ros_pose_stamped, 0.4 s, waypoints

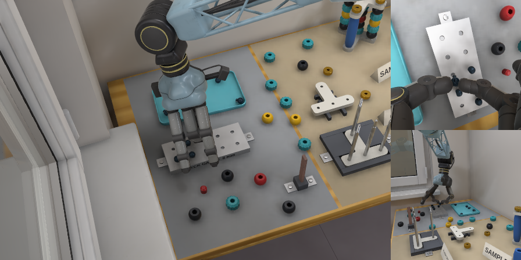R 647 380 832, -22 -18 -96, -96 22 18, 8, tips 0 -17 158, 30 99 174, 0 14 160, -30 109 170. Base. Camera -47 462 1715, 62 -6 -78, -19 -98 -8
pose: {position: {x: 0.6472, y: 0.3800, z: 0.8318}, orientation: {x: 0.626, y: -0.767, z: 0.000, w: 0.143}}
gripper: {position: 0.0076}
thumb: {thumb_x: 0.0000, thumb_y: -0.0171, thumb_z: 0.1581}
index: {index_x: 0.0303, index_y: 0.0987, index_z: 0.1743}
middle: {middle_x: 0.0000, middle_y: 0.0138, middle_z: 0.1599}
ring: {ring_x: -0.0303, ring_y: 0.1086, ring_z: 0.1699}
base: {forward: 0.0000, left: 0.0000, turn_left: 0.000}

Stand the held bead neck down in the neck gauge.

pose: {position: {x: 0.6387, y: 0.4505, z: 0.8171}, orientation: {x: 0.673, y: -0.733, z: -0.090, w: 0.033}}
gripper: {position: 0.0000}
thumb: {thumb_x: 0.0000, thumb_y: -0.0091, thumb_z: 0.1541}
index: {index_x: 0.0303, index_y: 0.0953, index_z: 0.1758}
middle: {middle_x: 0.0000, middle_y: 0.0019, middle_z: 0.1540}
ring: {ring_x: -0.0303, ring_y: 0.1001, ring_z: 0.1737}
base: {forward: -0.0001, left: 0.0000, turn_left: 0.000}
